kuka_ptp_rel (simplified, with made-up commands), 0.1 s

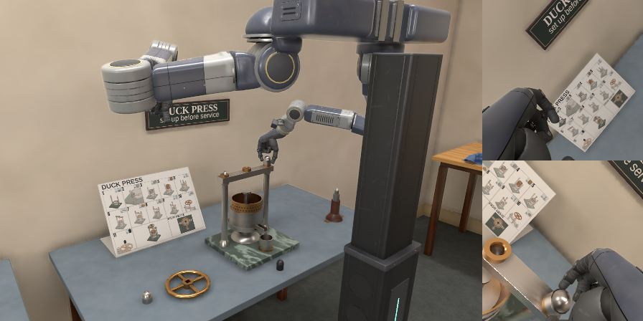R joints 62 43 -89 98 29 -62 23, 511 -190 334, 0 0 -100, 98 21 0, 22, tips 15 21 124, 15 73 126, 6 43 72, -10 41 62, -22 39 57. L joints 69 83 -81 106 74 -65 20, 503 258 527, 0 0 -100, -95 30 0, 29, tips 16 -17 107, 16 -77 108, 6 -44 74, -9 -40 66, -21 -39 60. Torso joints 835. Base. Camera -518 770 740, 75 -60 -28, -62 -78 2

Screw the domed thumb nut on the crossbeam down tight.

R: PTP_REL {A1 -0.40, A2 3.40, A3 -0.53, A4 -2.87, A5 11.20, A6 2.33, A7 -13.48}
R: SET_little({little_x -0.6, little_y 0.1, little_z 1.1})
